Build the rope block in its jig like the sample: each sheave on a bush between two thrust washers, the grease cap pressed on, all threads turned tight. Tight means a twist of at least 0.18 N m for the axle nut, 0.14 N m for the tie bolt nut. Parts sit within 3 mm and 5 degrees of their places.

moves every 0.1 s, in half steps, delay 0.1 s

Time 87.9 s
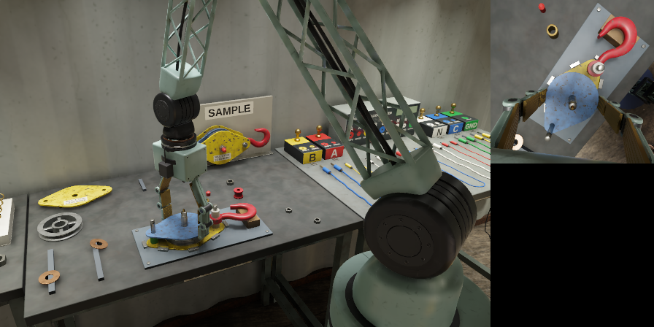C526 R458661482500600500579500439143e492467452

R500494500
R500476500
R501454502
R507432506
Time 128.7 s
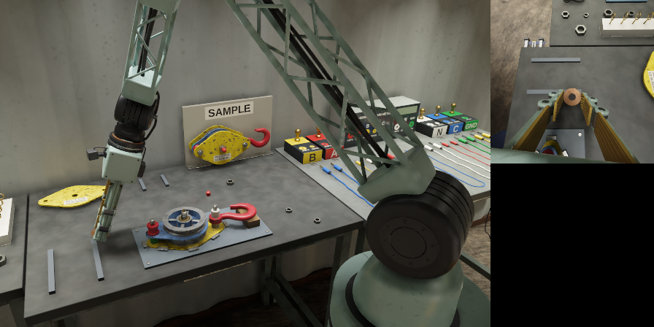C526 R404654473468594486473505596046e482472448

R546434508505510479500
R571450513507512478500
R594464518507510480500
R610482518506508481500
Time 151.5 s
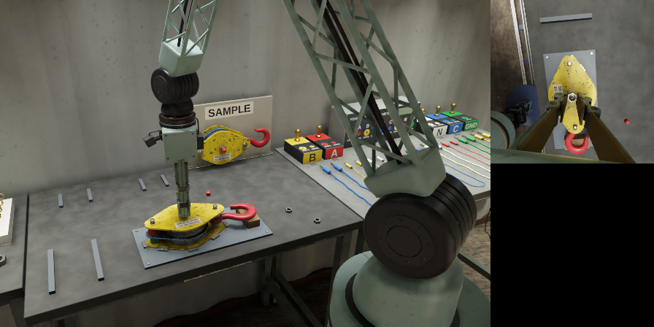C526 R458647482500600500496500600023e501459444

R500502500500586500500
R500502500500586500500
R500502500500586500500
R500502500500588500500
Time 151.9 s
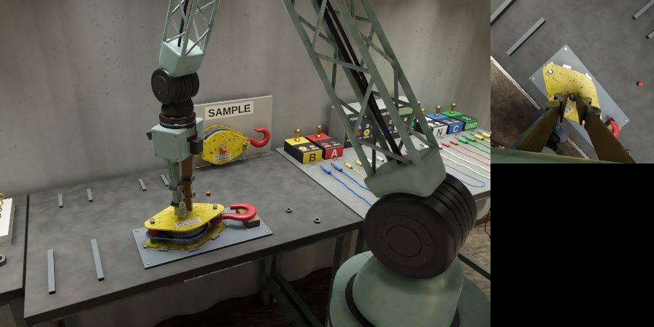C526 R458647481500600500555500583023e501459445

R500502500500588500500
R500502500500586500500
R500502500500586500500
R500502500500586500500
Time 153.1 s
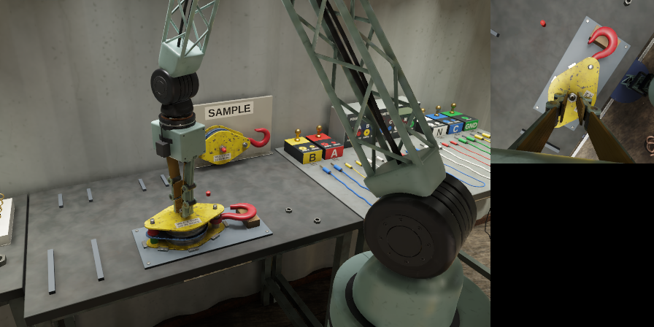C526 R458647481500600500563500422023e501459444

R500502500500588500500
R500502500501586502500
R500502500501586502500
R500502500500586500500
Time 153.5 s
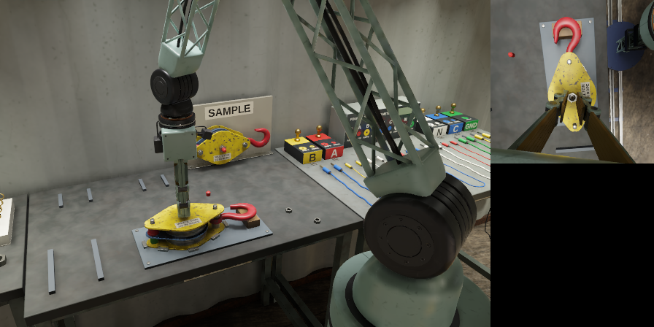C526 R458647482500600500505500400023e501459444

R500502500500586500500
R500502500500576500500
R500502500500546500500
hold
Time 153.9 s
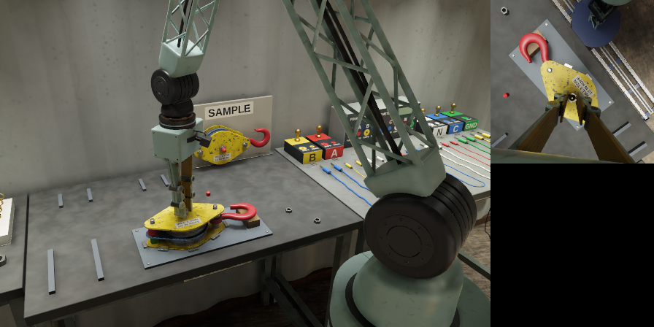C526 R458647482500600500450500413023e501459445

hold
R500502500500500500511
hold
hold
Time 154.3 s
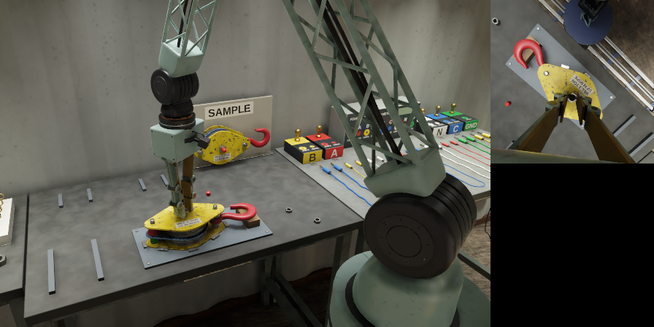C526 R458647482500600500448500415027e501459445

hold
R500498500500498500500
R500498500500474500500
R500500500500442500500
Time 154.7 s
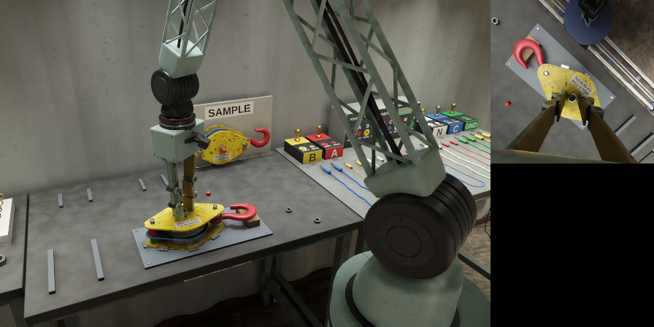C526 R458647482500600500449500414034e501459445

R500500500500420500500
R500500500500414500500
R500500500500414500500
R500500500500414500500
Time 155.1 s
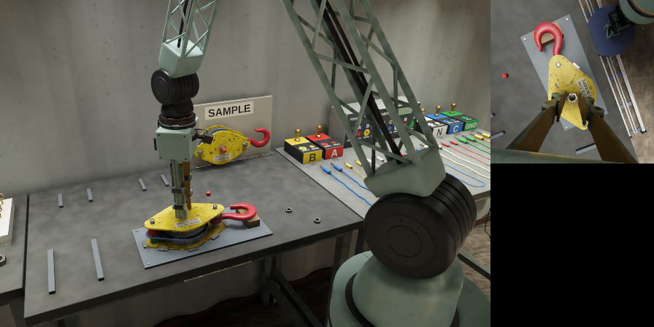C526 R458647482500600500511500401034e501459445

R500500500500414500500
R502500499500414500500
R500500500500414500500
R500500500500414500500
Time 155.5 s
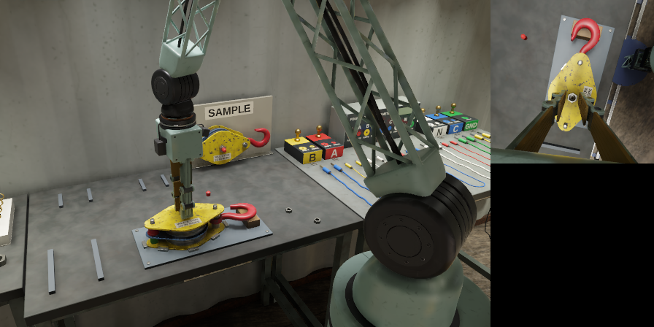C526 R458647481500600500561500421034e501459445

R500500500500414500500
R500500500500416500500
R500500500500416500500
R500500500500414500500
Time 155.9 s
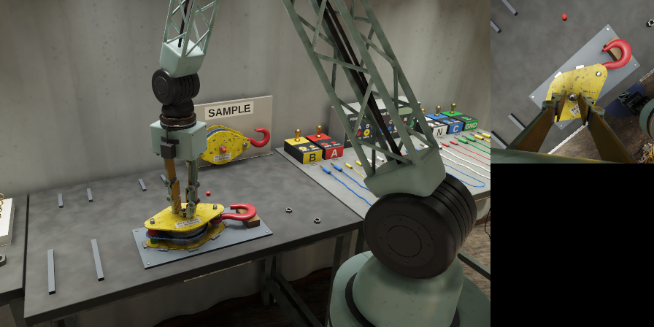C526 R458647482500600500596500471034e501459445

R500500500500414500500
R500500500500414500500
R500500500502414499500
R500500500502414499500
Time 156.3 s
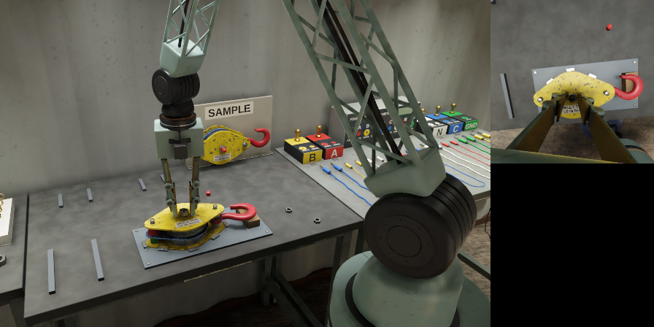C526 R458647482500600500594500533034e501459445

R500500500500414500500
R501500502500416500500
R500500500500416500500
R500500500500414500500
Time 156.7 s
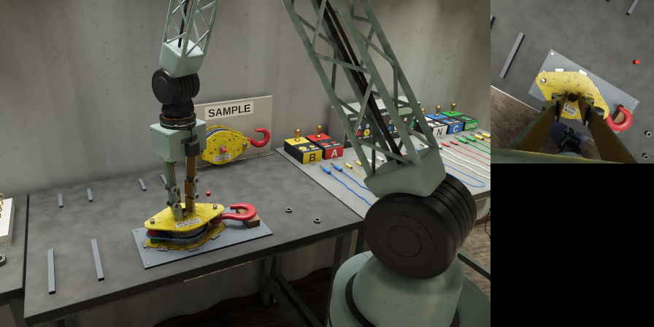C526 R458647482500600500551500586034e501459445

R500500500500414500500
R500500500500414500500
R500500500500414500500
R500500500502414499500
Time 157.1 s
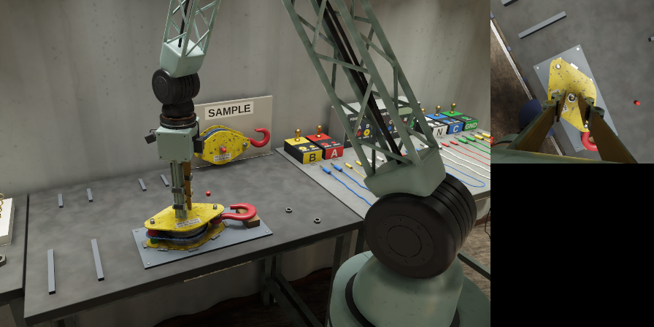C526 R458647482500600500499500600034e501459445

R500500500502416499500
R499500498500416500500
R500500500500414500500
R500500500500414500500
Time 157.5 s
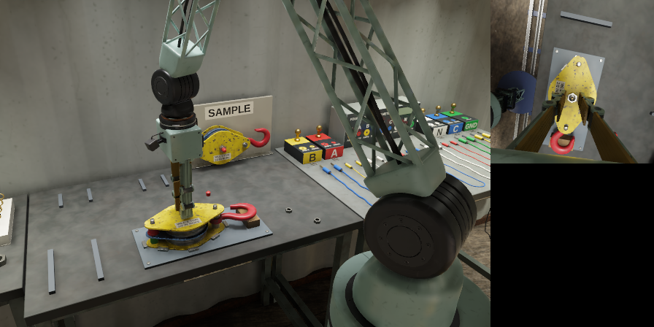C526 R458647482500600500435500576034e501459445

R500500500500414500500
R501500502500414500500
R500500500500416500500
R500500500500424500500
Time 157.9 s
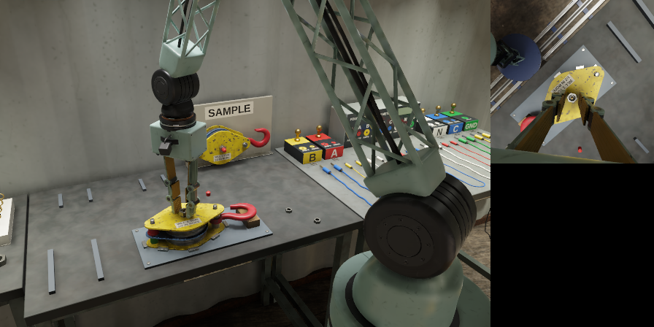C526 R458647482500600500405500530034e501459445

R500500500500452500500
R500500500
hold
hold
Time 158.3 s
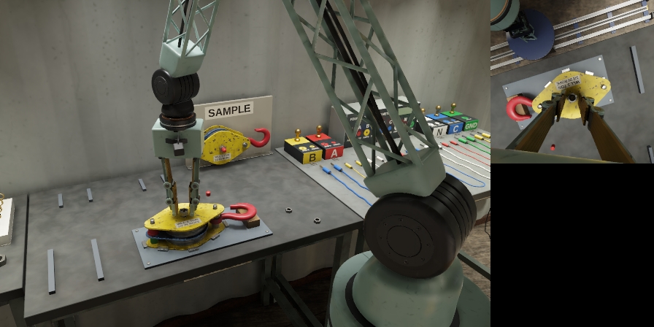C526 R458647482500600500400500502034e501459445

R500500500500500500476
hold
hold
hold
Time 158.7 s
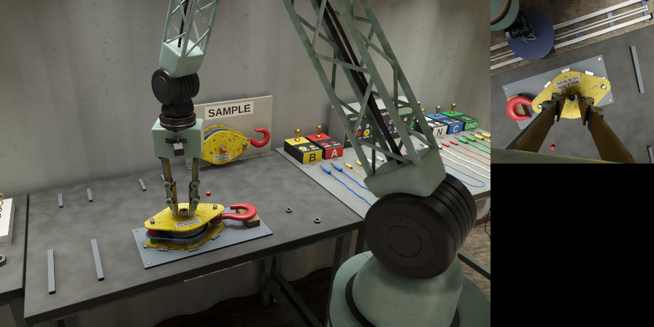C526 R458647482500600500400500502025e501459445

hold
hold
R500500500500508500500
R500500500500538500500
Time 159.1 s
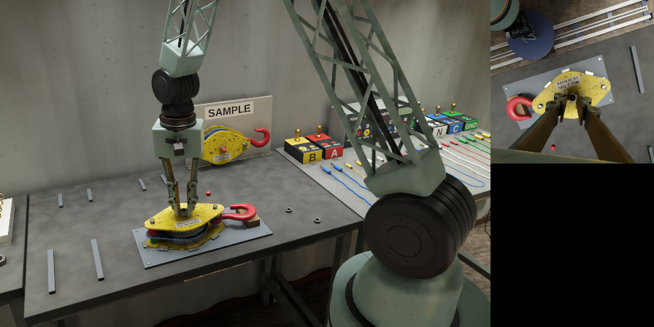C526 R458647482500600500400500504023e501459445

R500500500500568500500
R500500500500584500500
R500500500500586500500
R500500500500586500500
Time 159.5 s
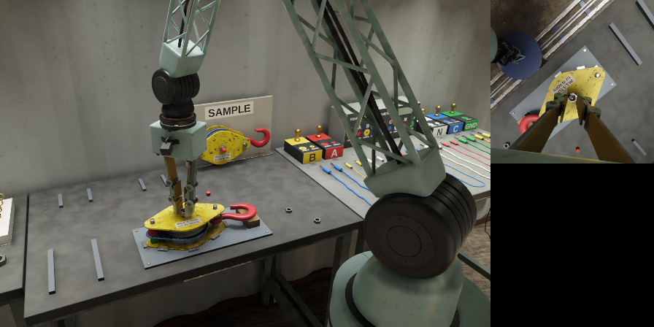C526 R458647482500600500421500562023e501459445

R500500500500586500500
R500500500500586500500
R500500500500586500500
R500500500500586500500
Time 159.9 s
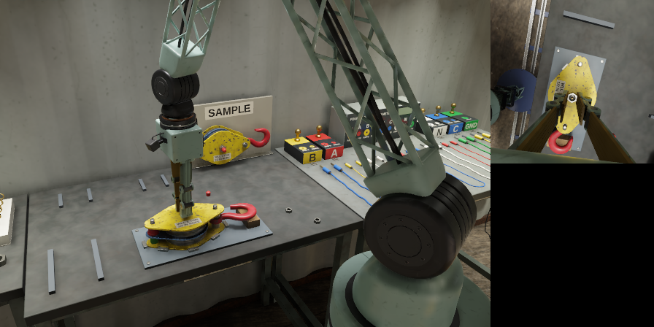C526 R458647482500600500465500594023e501459445

R500500500500586500500
R500500500500584500500
R500500500500586500500
R500500500500586500500
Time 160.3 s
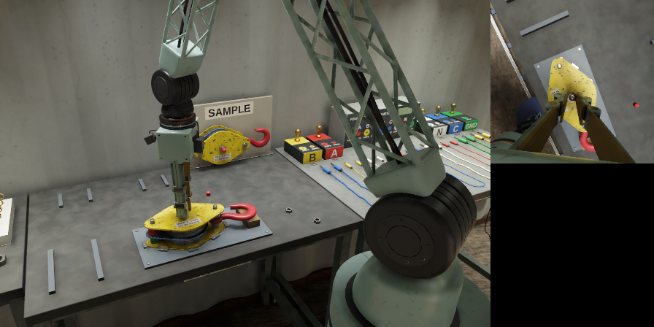C526 R458647481500600500534500594023e501459445

R500500500500586500500
R500500500500586500500
R500500500500586500500
R500500500500584500500
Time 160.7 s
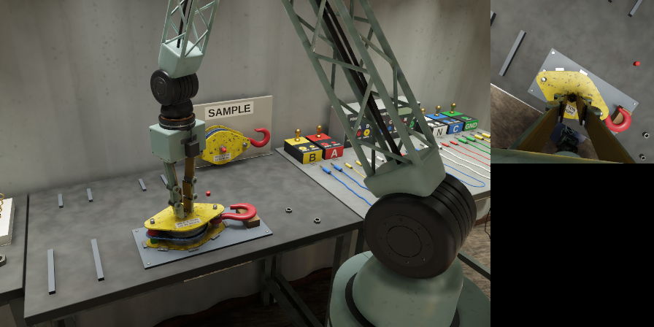C526 R458647481500600500578500563023e500459445

R500500500500586500500
R500500500500586500500
R501500502500586500500
R500500500500586500500
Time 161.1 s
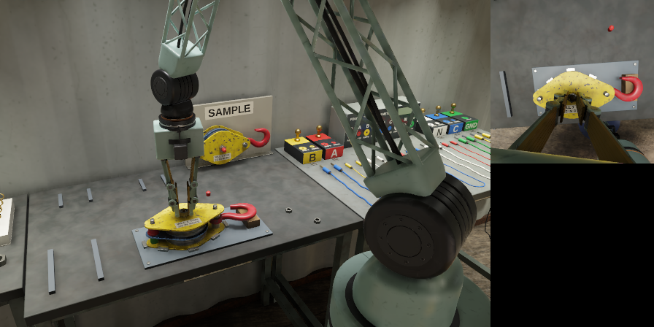C526 R458647481501600500600499506023e500459445

R500500500501586502500
R500500500500584500500
R500500500500584500500
R501500502500586500500
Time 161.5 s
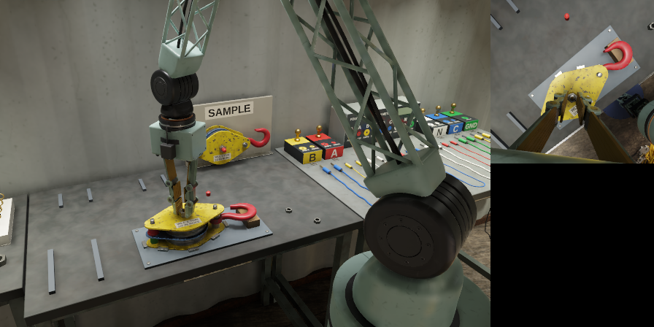C526 R458648482500600500585500447023e500459445

R500500500500586500500
R500500500500586500500
R500500500500586500500
R500500500500586500500
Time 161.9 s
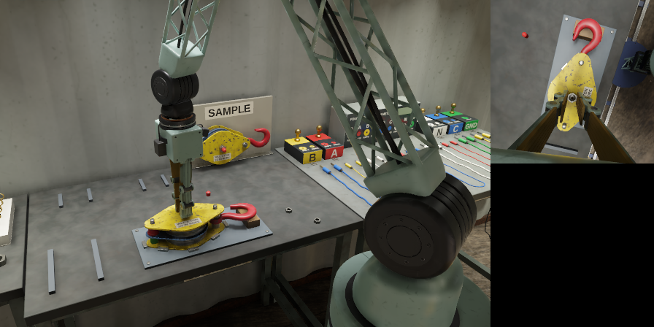C526 R458648482500600500537500407023e500459445

R500500500500586500500
R500500500500584500500
R500500500500586500500
R500500500502586499500
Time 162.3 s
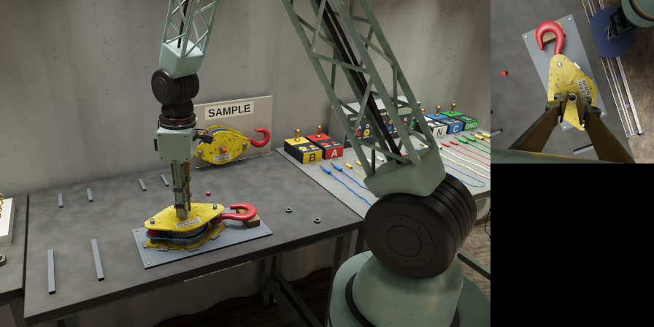C526 R458648482500600500476500403023e500459445

R500500500500566500500
R500500500500534500500
hold
hold
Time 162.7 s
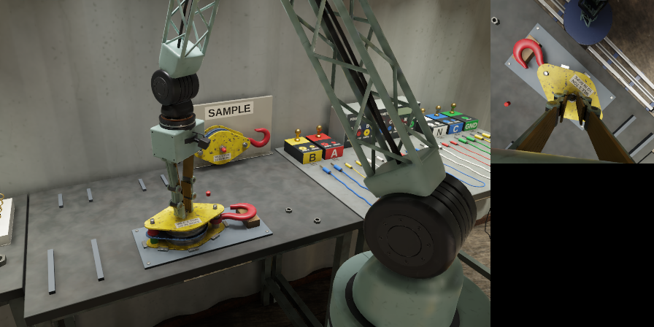C526 R458648482500600500448500415023e500459445

hold
R500500500500498500511
hold
R500500500500500500500
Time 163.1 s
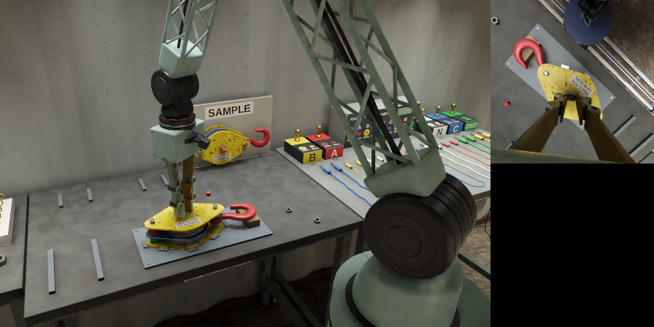C526 R458648482500600500448500414024e500459445

hold
hold
hold
R500500500500482500500
R500500500500448500500
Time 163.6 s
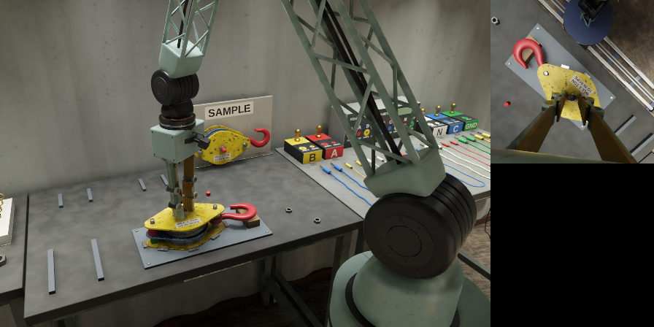C526 R458648482500600500456500410034e500459445

R500500500500422500500
R500500500500414500500
R500500500500414500500
R500500500500414500500
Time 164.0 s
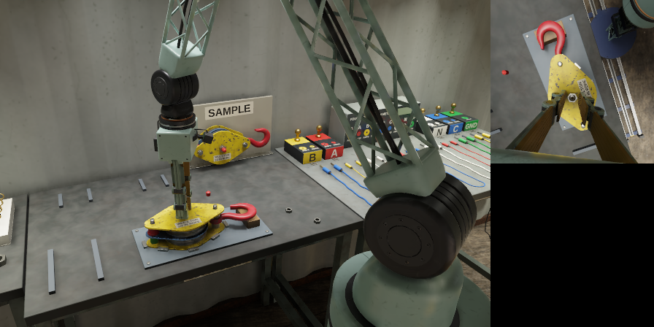C526 R458648482500600500509500400034e500459445

R500500500500416500500
R500500500500416500500
R500500500500414500500
R500500500500414500500
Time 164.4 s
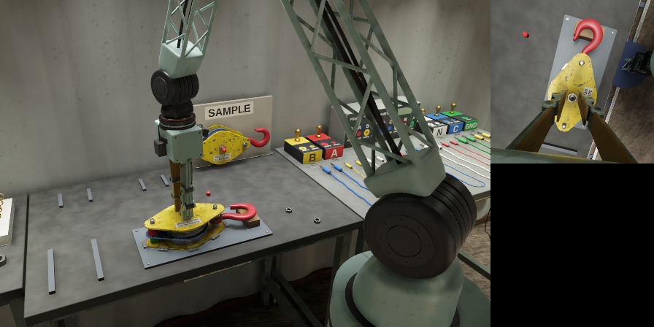C526 R458648482500600500571500429034e500459445

R500500500500414500500
R500500500500414500500
R500500500500414500500
R500500500500416500500
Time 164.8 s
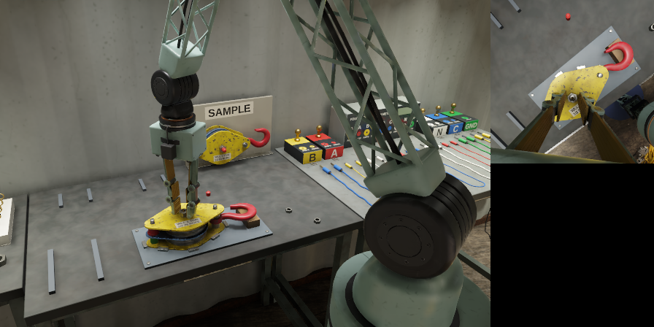C526 R458648482500600500599500484034e500459445

R500500500500416500500
R500500500500414500500
R500500500500414500500
R500500500500414500500
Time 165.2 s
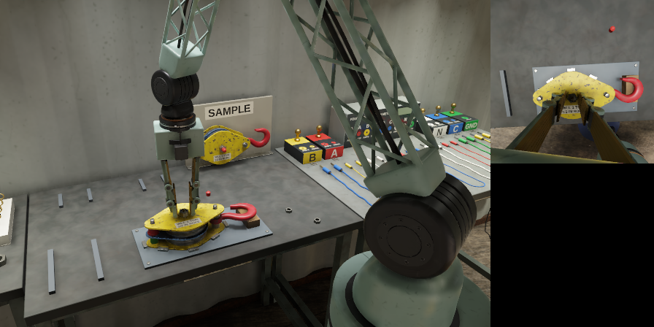C526 R458648482500600500593500538034e500459445

R500500500500414500500
R500500500500414500500
R500500500500416500500
R500500500500416500500
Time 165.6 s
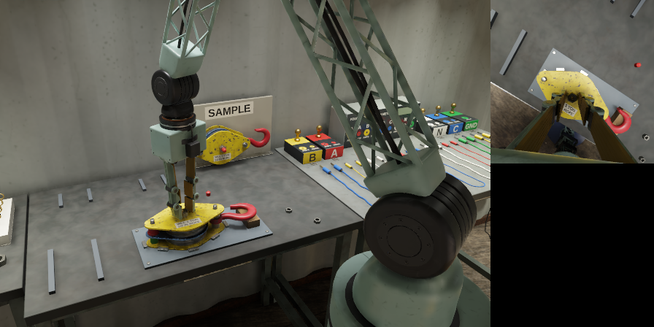C526 R458648482500600500553500585034e501459445

R500500500500414500500
R500500500500414500500
R500500500500414500500
R500500500500414500500
